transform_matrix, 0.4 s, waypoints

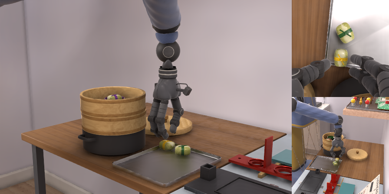R 701 -409 73, 0 0 -100, -97 -23 0, 40, tips 0 -32 177, 15 30 178, -15 30 178. Base. Camera -119 -1376 471, 59 78 -22, 80 -60 -1
matrix: 0.229 -0.973 0.002 0.701 -0.973 -0.229 0.005 -0.409 -0.004 -0.003 -1.000 0.073; gripper: 0.040; thumb: 0.000 -0.032 0.177; index: 0.015 0.030 0.178; middle: -0.015 0.030 0.178
base: 0.000 0.000 0.000

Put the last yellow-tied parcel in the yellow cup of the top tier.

matrix: 0.238 -0.971 0.007 0.701 -0.971 -0.238 -0.003 -0.409 0.004 -0.006 -1.000 0.054; index: 0.015 0.031 0.178; middle: -0.015 0.030 0.179
